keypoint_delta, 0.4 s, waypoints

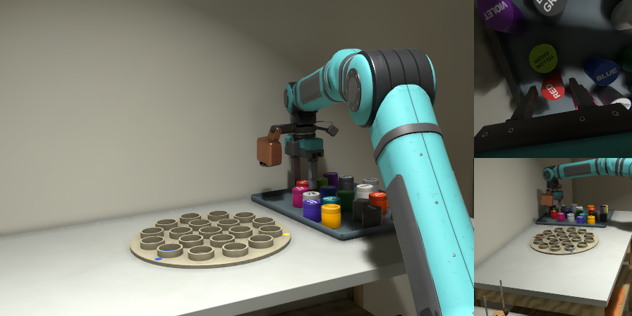R 164 313 1395, 0 100 0, 49 0 -87, 60. Camera 362, -1 17 99, 100 5 0

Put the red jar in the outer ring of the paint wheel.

R500513499511499481487499523
